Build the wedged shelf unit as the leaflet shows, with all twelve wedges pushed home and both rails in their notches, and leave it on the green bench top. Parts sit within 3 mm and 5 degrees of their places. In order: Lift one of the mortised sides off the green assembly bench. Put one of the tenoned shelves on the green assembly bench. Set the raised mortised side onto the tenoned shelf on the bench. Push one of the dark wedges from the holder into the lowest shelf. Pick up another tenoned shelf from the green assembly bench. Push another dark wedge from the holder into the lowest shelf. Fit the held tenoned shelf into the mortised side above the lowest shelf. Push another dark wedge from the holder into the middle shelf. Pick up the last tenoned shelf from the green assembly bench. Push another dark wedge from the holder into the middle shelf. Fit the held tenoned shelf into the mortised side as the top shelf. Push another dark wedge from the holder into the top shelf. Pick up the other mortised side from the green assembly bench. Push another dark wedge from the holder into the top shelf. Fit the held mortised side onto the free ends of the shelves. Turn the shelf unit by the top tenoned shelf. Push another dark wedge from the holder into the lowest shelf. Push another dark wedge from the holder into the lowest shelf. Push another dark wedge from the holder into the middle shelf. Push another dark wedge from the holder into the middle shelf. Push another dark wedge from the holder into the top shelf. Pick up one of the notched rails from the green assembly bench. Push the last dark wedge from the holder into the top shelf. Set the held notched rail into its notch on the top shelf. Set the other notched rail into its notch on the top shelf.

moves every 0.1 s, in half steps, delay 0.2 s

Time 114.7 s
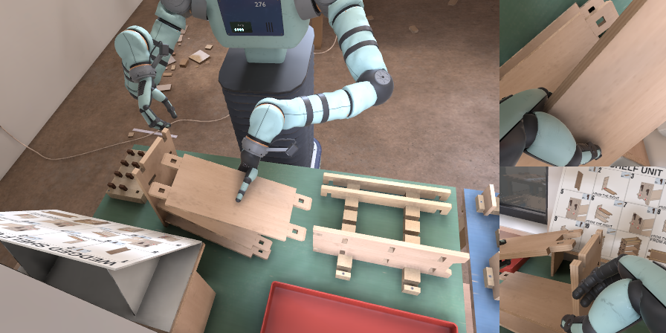C553 R431645399552582476459500409020t513523604i517555605m503556605e389668465 L472664348464504407536408482006t512472605i520454605m503452605e561649412

L484510513490508489500
L482508514495504496500
L488502508
L496498505t506474488
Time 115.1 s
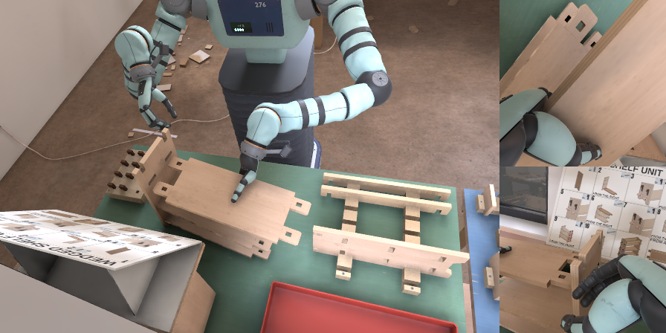C553 R431645399552582476458500409020t513523604i517555605m503556605e389668465 L469668349455498411522403491006t512472605i520454605m503452605e559650412

hold
hold
Li496515493
hold
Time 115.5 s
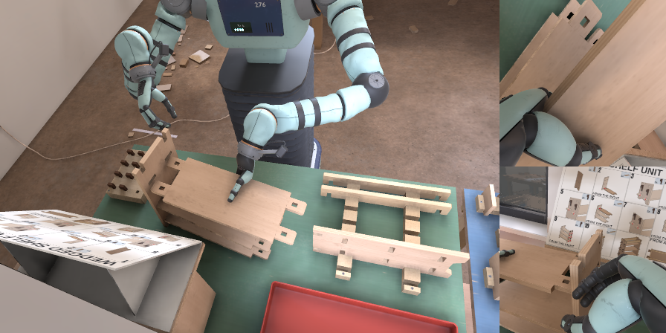C553 R431645399552582476459500409020t513523604i517555605m503556605e389668465 L468668350455498411522403491006t513472605i520454605m503452605e558650412

hold
Li503513495
R504496503
L504496503t501475489i502515494m501506497
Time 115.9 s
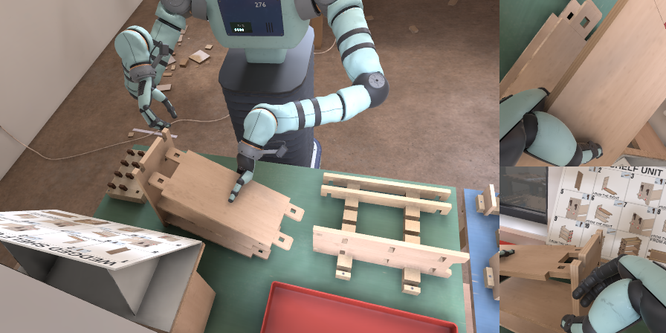C553 R431645399552582476459500409020t513523604i517555605m503556605e389668465 L468668350455498411522403491005t515471604i514453605m503454604e558650412

Lt500475489i500516493
hold
L501494502
Lt500475488i496516492
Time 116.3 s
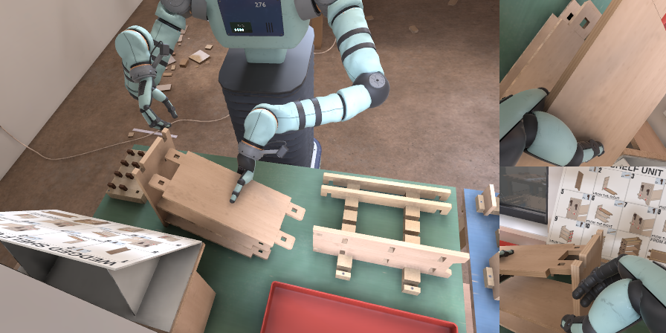C553 R431645399552582476458500409020t513523604i517555605m503556605e389668465 L468668350455498411522403491006t516472604i520453606m504453605e559650412

hold
Li496515493m500510495
Lt503475489i499514494
hold
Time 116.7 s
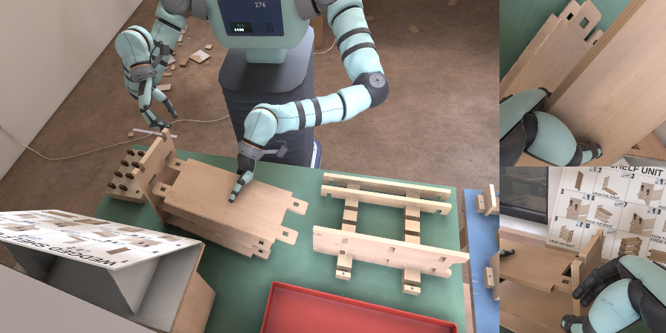C553 R431645399552582476459500409020t513523604i517555605m503556605e389668465 L468668350455498411522403491007t513472604i517453605m503451605e559650412

hold
hold
Li497515493m501511495
hold
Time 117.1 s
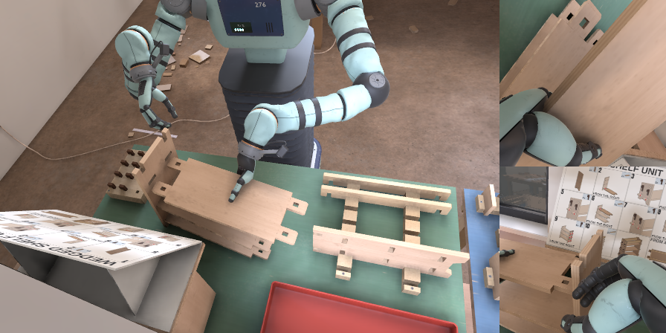C553 R431645399552582476459500409020t513523604i517555605m503556605e389668465 L468668350455498411522403491006t513472604i520453605m503451605e559650412

hold
hold
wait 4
L503496505500502504500
L504496507499504507500
